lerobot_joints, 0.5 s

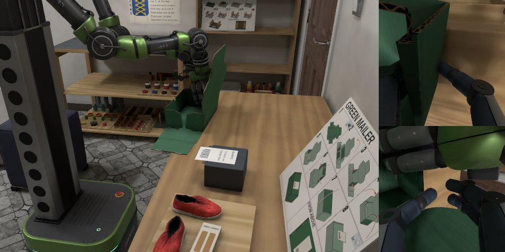R joints -25 30 65 1 -85 -62, 635 124 920, 15 71 -69, -6 70 71, 12, tips 0 -15 145, 12 14 146, -12 15 146. L joints -13 14 79 -30 -85 -75, 596 135 832, 22 -22 -95, 10 98 -20, 7, tips 0 2 145, 12 -21 146, -12 -22 147. Torso joints 695. Base. Camera 795 -1217 1378, -17 88 -44, 98 18 -1
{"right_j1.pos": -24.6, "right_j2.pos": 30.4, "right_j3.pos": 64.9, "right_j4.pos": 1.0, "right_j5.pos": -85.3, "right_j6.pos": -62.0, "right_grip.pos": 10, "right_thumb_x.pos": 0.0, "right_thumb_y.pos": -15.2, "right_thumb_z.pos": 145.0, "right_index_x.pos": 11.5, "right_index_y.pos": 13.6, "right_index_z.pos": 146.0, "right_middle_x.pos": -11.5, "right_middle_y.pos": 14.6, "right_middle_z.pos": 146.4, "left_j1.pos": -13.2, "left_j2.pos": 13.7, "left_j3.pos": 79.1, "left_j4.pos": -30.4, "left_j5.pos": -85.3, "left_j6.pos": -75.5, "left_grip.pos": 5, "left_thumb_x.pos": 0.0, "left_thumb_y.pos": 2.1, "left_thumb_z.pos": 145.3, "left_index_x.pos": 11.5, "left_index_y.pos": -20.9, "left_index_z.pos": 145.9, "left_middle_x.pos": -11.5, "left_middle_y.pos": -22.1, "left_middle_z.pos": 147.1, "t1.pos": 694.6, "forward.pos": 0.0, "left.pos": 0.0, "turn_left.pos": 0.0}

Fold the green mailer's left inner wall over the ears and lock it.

{"right_j1.pos": -24.7, "right_j2.pos": 30.5, "right_j3.pos": 63.7, "right_j4.pos": 1.0, "right_j5.pos": -84.2, "right_j6.pos": -62.0, "right_grip.pos": 10, "right_thumb_x.pos": 0.0, "right_thumb_y.pos": -15.5, "right_thumb_z.pos": 145.2, "right_index_x.pos": 11.5, "right_index_y.pos": 14.8, "right_index_z.pos": 146.1, "right_middle_x.pos": -11.5, "right_middle_y.pos": 14.7, "right_middle_z.pos": 146.4, "left_j1.pos": -13.2, "left_j2.pos": 13.7, "left_j3.pos": 78.9, "left_j4.pos": -30.3, "left_j5.pos": -85.2, "left_j6.pos": -75.4, "left_grip.pos": 0, "left_thumb_x.pos": 0.0, "left_thumb_y.pos": 0.3, "left_thumb_z.pos": 144.5, "left_index_x.pos": 11.5, "left_index_y.pos": -17.9, "left_index_z.pos": 144.8, "left_middle_x.pos": -11.5, "left_middle_y.pos": -17.6, "left_middle_z.pos": 145.6, "t1.pos": 694.6, "forward.pos": 0.0, "left.pos": 0.0, "turn_left.pos": 0.0}
